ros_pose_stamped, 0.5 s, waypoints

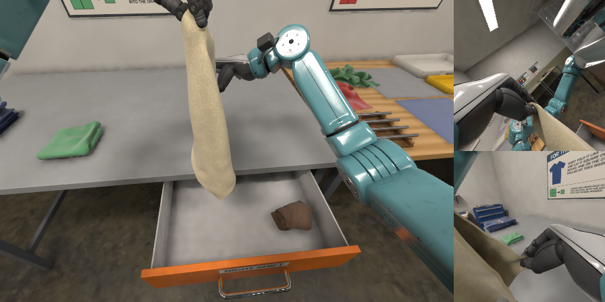R 602 12 1025, -38 66 -65, 81 57 10, 0, tips 15 37 124, 21 48 125, 5 45 124. L 496 -2 1206, -24 -53 -81, 33 74 -59, 0, tips 16 -40 124, 22 -50 125, 4 -43 123. Base. Head -6 46. Camera 190 -8 1265, 69 -7 -72, -10 -99 0
right_pose: {position: {x: 0.6021, y: 0.0122, z: 1.0248}, orientation: {x: -0.398, y: -0.816, z: -0.234, w: 0.349}}
right_gripper: {position: 0.0000}
right_thumb: {thumb_x: 0.0147, thumb_y: 0.0375, thumb_z: 0.1244}
right_index: {index_x: 0.0209, index_y: 0.0482, index_z: 0.1249}
right_middle: {middle_x: 0.0045, middle_y: 0.0454, middle_z: 0.1245}
left_pose: {position: {x: 0.4962, y: -0.0021, z: 1.2059}, orientation: {x: -0.199, y: -0.930, z: 0.301, w: 0.067}}
left_gripper: {position: 0.0000}
left_thumb: {thumb_x: 0.0162, thumb_y: -0.0403, thumb_z: 0.1242}
left_index: {index_x: 0.0219, index_y: -0.0496, index_z: 0.1254}
left_middle: {middle_x: 0.0039, middle_y: -0.0431, middle_z: 0.1235}
base: {forward: 0.0000, left: 0.0000, turn_left: 0.000}
head: {pan: -0.101, tilt: 0.799}

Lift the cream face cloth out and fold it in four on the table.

right_pose: {position: {x: 0.6958, y: -0.0819, z: 1.0865}, orientation: {x: -0.301, y: -0.924, z: -0.222, w: 0.081}}
right_thumb: {thumb_x: 0.0201, thumb_y: 0.0763, thumb_z: 0.1027}
right_index: {index_x: 0.0181, index_y: 0.0231, index_z: 0.1102}
right_middle: {middle_x: 0.0055, middle_y: 0.0334, middle_z: 0.1175}
left_pose: {position: {x: 0.5032, y: -0.0813, z: 1.1568}, orientation: {x: -0.366, y: -0.896, z: 0.210, w: -0.134}}
left_thumb: {thumb_x: 0.0207, thumb_y: -0.0781, thumb_z: 0.1024}
left_index: {index_x: 0.0174, index_y: -0.0226, index_z: 0.1107}
left_middle: {middle_x: 0.0058, middle_y: -0.0329, middle_z: 0.1166}
base: {forward: 0.0000, left: 0.0001, turn_left: 0.000}
head: {pan: -0.102, tilt: 0.801}
